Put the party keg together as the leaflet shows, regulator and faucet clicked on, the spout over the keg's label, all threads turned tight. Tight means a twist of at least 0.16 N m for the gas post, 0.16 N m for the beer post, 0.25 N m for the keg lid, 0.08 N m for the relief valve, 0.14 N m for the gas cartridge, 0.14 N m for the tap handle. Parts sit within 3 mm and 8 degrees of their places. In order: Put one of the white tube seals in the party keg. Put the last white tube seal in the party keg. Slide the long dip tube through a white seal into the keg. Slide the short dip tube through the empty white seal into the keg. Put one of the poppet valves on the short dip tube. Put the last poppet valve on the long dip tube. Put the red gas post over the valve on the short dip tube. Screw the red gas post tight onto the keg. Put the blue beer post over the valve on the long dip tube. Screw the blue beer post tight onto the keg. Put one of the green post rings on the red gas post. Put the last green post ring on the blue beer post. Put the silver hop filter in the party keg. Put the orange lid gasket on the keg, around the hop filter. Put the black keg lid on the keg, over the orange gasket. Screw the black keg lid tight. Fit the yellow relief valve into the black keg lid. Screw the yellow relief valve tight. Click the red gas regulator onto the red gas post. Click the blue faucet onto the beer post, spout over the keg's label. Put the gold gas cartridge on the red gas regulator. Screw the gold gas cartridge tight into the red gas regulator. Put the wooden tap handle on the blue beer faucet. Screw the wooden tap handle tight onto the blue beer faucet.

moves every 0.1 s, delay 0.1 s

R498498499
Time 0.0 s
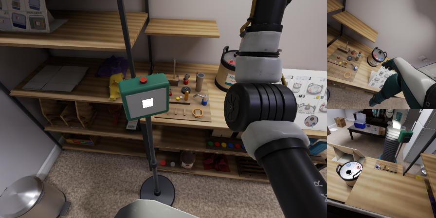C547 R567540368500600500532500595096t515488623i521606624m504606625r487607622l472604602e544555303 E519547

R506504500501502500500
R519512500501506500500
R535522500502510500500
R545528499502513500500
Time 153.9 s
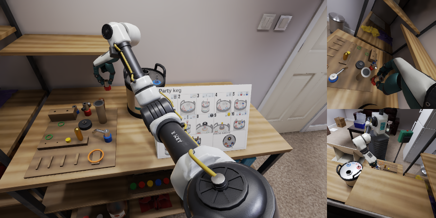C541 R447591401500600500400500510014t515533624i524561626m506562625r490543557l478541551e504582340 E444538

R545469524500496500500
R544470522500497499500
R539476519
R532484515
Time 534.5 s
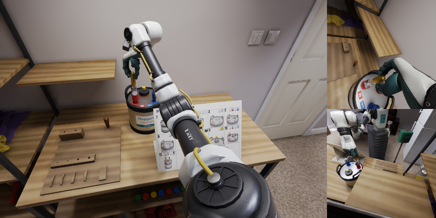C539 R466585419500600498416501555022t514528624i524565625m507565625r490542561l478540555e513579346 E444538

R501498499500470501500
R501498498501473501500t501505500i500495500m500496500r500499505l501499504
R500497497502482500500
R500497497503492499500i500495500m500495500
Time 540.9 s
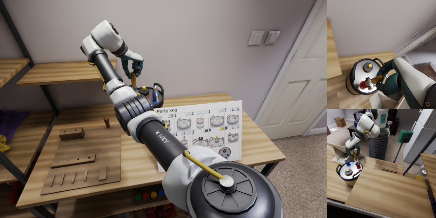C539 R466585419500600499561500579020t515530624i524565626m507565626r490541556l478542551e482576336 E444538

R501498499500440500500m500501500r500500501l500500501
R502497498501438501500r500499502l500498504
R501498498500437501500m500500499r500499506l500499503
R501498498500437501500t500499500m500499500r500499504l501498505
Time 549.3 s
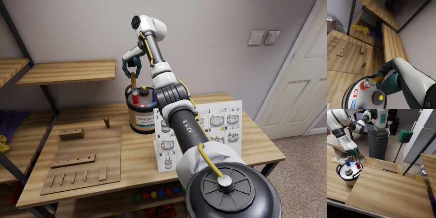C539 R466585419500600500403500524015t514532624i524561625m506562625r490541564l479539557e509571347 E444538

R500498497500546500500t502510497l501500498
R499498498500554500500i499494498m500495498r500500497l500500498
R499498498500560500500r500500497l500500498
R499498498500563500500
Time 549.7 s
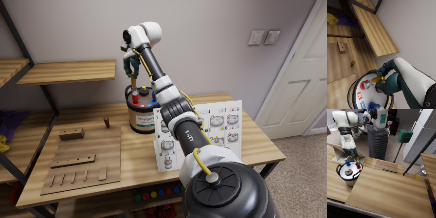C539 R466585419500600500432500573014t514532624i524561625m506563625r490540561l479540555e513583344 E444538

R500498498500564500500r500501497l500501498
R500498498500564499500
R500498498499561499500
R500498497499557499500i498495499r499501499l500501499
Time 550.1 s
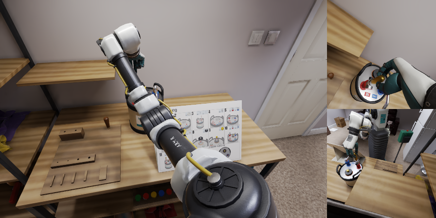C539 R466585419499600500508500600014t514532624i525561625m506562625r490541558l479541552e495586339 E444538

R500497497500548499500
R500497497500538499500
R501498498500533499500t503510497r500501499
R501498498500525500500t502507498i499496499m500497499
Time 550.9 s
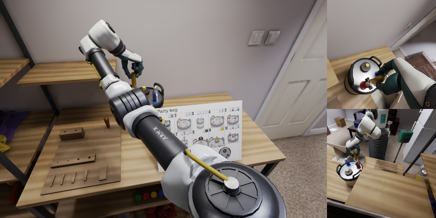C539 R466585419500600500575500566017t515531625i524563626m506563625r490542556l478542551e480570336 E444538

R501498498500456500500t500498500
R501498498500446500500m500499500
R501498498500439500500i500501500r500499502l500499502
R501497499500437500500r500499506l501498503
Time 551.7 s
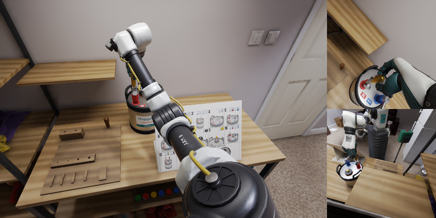C539 R466585419501600500449501586021t514529624i524566626m506565625r490540562l479539556e509585343 E444538

R500497499500451502500
R500497499500460502500t500505500i500493499m500498500
R501497499500466501500t500502499i499499499
R501498498500470500500t500507498i499498499m500498499r500500499l500500499
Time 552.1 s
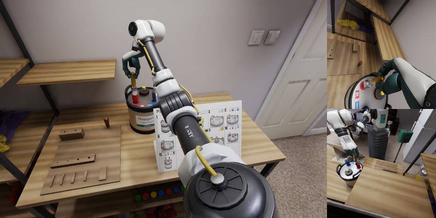C539 R466585419500600500406500535015t516531625i524561626m506563626r490540566l479539560e511575347 E444538

R501498498500479500500t500509497i499497499m500496498r500500497l501500497
R500498497t499507498m500497499
Rm500497499r500500497
Rr500500497l500500497
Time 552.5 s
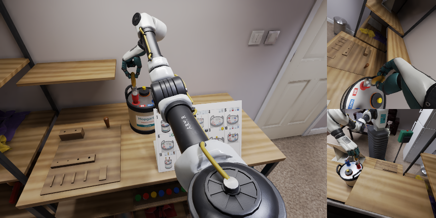C539 R466585419500600500400500507015t516532624i524561625m506563625r490540564l479539558e505564348 E444538

hold
R501498498500506500500r500500497
R501498498500518500500t498507498r500501497l500501498
R501498497501528500500
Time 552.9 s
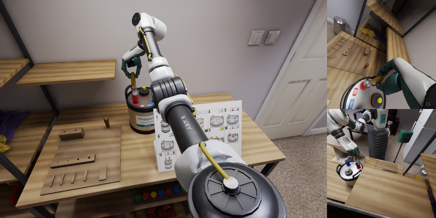C539 R466585419500600500400500509015t516532624i524561625m506563625r490540561l479539555e505565348 E444538

R500498497501532500500
R500498497500538500500t501508498m500496498r500501498l500501498
R500498498499546500500t502506498
R500498498500555500500r500501499
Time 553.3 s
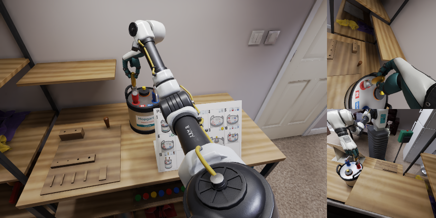C539 R466585419500600500412500547014t513532624i524561625m506563625r490541558l478541553e513578346 E444538

R500498498500560500500t501507498
R500498498500562500500t501509498r499501499
R500498498500563500500t501510498i499496499m500495499
R500498498500563499500
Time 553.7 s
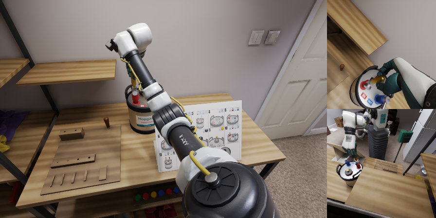C539 R466586419499600500469500595014t514532624i524561625m506563625r490542557l478541552e505586342 E444538

R500498498500562499500l500501499
R500498498499558499500t502509497m499495498
R501498498500547499500
R501498497500537499500
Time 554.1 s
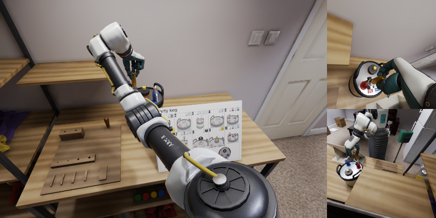C539 R466585419499600500547501588014t514533624i524561625m507563625r490543556l478542551e486580337 E444538

R501498498500532499500
R501498498500523500500t501506499i500497499m500497499
R501498497500502500500t500501500i500499500m500499500
R501498497500481500500t500498500i500502500m500502500
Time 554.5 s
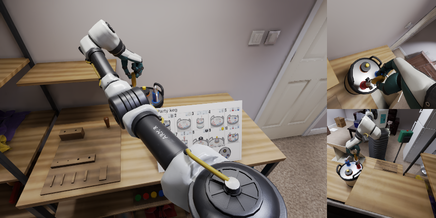C539 R466586419500600500580500560014t515533624i524561625m506563625r490543556l478542551e478566336 E444538

R501498497500470500500t500497500i500504500m500504500
R501498497500464500500
R501498498500455500500m500501500
R501498498500445500500m500499500
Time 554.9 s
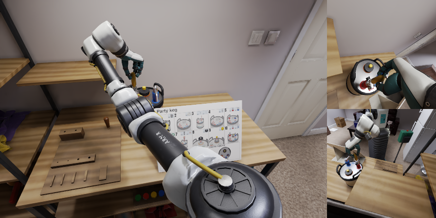C539 R466586419500600500558500582020t515530624i524564626m506566625r490543556l478542551e483577336 E444538

R502497499501440500500
R501497499501437501500t500499500r500499502l501498503
R501497499500436501500r500498506l501497504
R500497498500437501500r500500505l500498504
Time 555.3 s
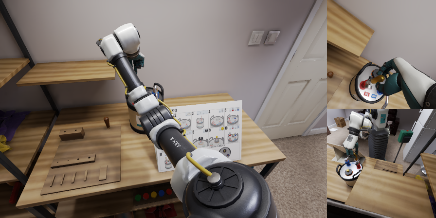C539 R466586419501600500486500599021t515529624i524565626m506565625r490542556l478542551e501587340 E444538

R500497498500439501500r500499503l501498504
R500497498500443501500t500505500i499494500m500495500r500499505l501499505
R500497499500452501500
R501497499500460501500t500505500i500494500m500495500
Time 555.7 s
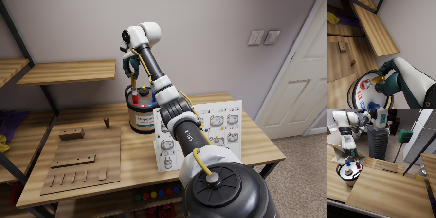C539 R466586419501600500419501558020t515529624i524564626m506564625r490541562l479539557e513580345 E444538

R501498499500466501500t500502499i500498499m500499499
R501498498500473501500t501507498i499496499m500499499r500500499l500501499
R501498498500494500500t501511497i498495498m500497498r500500497l501500497
R501498497500516500500
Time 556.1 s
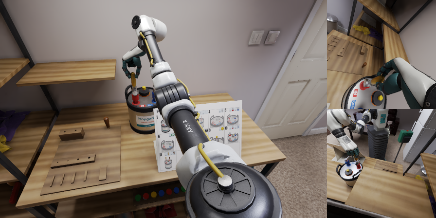C539 R466585419499600500401499515015t515531624i524561626m506562625r490540565l479539559e507568347 E444538

R501498497500529500500i499493498m500496499r500500497l501501497
R501498497500535500500r500500497l501501497
R500498497500544500500
R499498497500552500500m500495498r500500497l500500498
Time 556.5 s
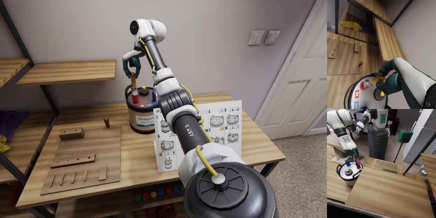C539 R466585419500600500409500542014t514533624i524561626m506562625r490540562l479540556e512577346 E444538

R499498497500558500500
R499498498500561500500r500501497l500500498
R499498498500564500500
R500498498500563499500
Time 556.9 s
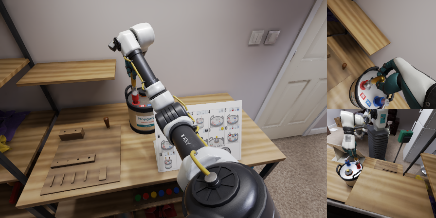C539 R466585419499600500461500592013t514533624i524561626m506561625r490540559l479540553e507586342 E444538

R500498498499563499500r500501499l500501499
R500498498499560499500
R500498497500552499500
R500498497500541499500t502510497r500501499l500501499
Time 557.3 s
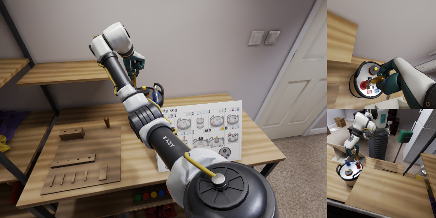C539 R466586419499600500540501592013t514532624i524561626m506561625r490541557l478540552e488581337 E444538

R500498498500534499500
R500498498499529500500t502508498i499495498m500497499
R501498497500510500500t501503499i500498499m500499499
R501498497500488500500t500499500i500501500m500501500r500499501l500499501
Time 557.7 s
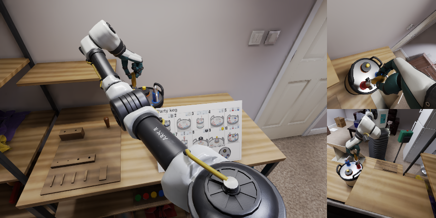C539 R466586419500600500579500561014t514532624i524561626m506561625r490542556l478541551e478567336 E444538

R501498497500473500500t500497500i500503500m500503500
R501497497500467500500t499496500i500504500m500504500
R501498498500459500500
R501498499500449500500m500501500
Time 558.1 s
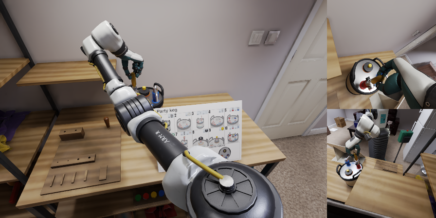C539 R466585419500600499562501579019t515530624i525564626m506564625r490541557l478540552e482576336 E444538

R501498499500441500500i499501500r500500503l501499502
R501497498501438501500r500499504l501498503
R501498498501437501500t501500500i499500500r500498504l501499505
R501498498500437501500r500500505
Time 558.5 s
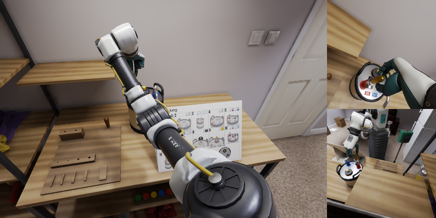C539 R466586419501600500494500600023t514528624i524566626m506565625r490541559l478539554e499586340 E444538

R501497498500438501500r500500504
R500497499500441501500t500501500i500498500m501499500r500501504l500500503
R500497499500448501500t500505500i500494500m501495500
R500497499500457501500i500494500m500495500
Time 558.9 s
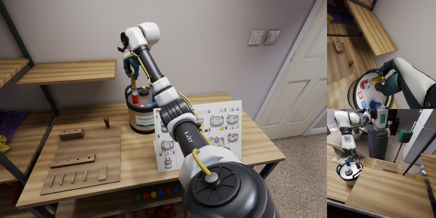C539 R466586419501600500423500564022t515528624i524565626m506565625r491540565l479539558e513582345 E444538

R501498499500464501500t500505500i500493500m500495500
R501498498500468501500t500502499i500497499m500499499
R501498497500485500500t500507498i499496498m500498499r499500498l500500499
R501498497500508500500t501511496i499494497m500497498r500500497l501500497
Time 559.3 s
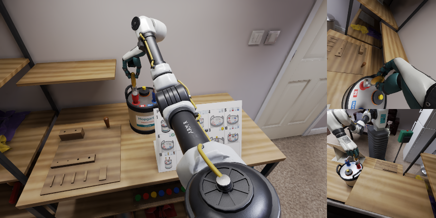C539 R466585419499600500402499517016t515530625i524561627m506561626r491540566l479539559e508569347 E444538

R501498497500526499500t501510497i499495498
R501497497500532500500t501508498m500497499r500500497
R500497497500540500500r500500497l501500498
R500498497500549500500l500500498
